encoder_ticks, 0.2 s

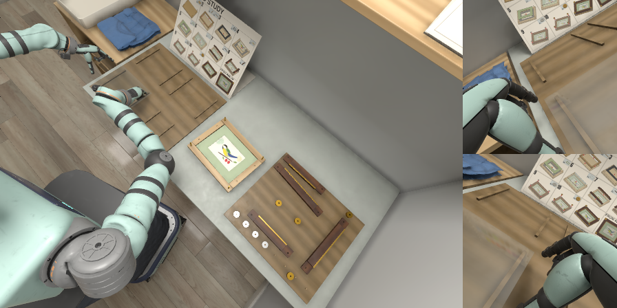R joints 66 -1 -58 71 41 -97 127, 521 156 64, 9 30 -95, 96 -27 1, 60, tips 13 -10 103, 13 88 104, 5 36 63. L joints 57 71 -66 69 131 -43 -8, 584 383 64, -7 -30 -95, -97 25 -1, 61, tips 13 11 103, 13 -89 104, 5 -36 62. Torso joints 249. Base. Camera 211 -395 871, 35 10 -93, 48 -87 8
2797,2032,1383,2853,2520,940,3488,60,13,-10,103,13,88,104,5,36,63,2698,2858,1299,2832,3543,1561,1961,61,13,11,103,13,-89,104,5,-36,62,249,0,0,2048

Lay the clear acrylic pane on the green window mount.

2807,2036,1319,2815,2516,1006,3509,60,13,-11,104,13,88,104,5,36,62,2668,2827,1309,2801,3545,1581,1919,61,13,10,103,13,-88,104,5,-36,63,249,0,0,2048
